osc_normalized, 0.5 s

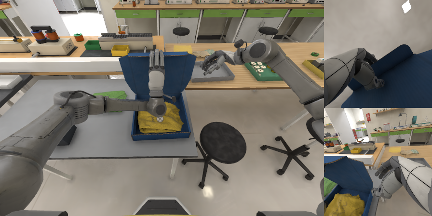R 704 -215 266, 0 67 -74, 100 0 0, 39, tips 14 23 134, 25 78 135, 7 78 135, -11 80 132. L 691 13 333, 95 3 32, 32 1 -95, 39, tips 14 -24 134, 25 -80 135, 7 -80 136, -11 -80 130. Base. Head 0 49. Camera 135 -2 623, 66 0 -75, 0 -100 0

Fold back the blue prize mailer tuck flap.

[0.000, 0.000, 0.000, 0.000, 0.000, 0.000, 0.23, 0.000, 0.000, 0.000, 0.000, 0.000, 0.000, 0.000, 0.000, 0.000, 0.000, 0.000, 0.000, -0.004, -0.001, 0.007, 0.000, 0.000, 0.000, 0.15, -0.001, 0.011, -0.006, 0.000, -0.005, 0.002, 0.000, 0.000, 0.000, 0.000, 0.000, 0.000, 0.000, 0.000, 0.000, 0.000, 0.000]
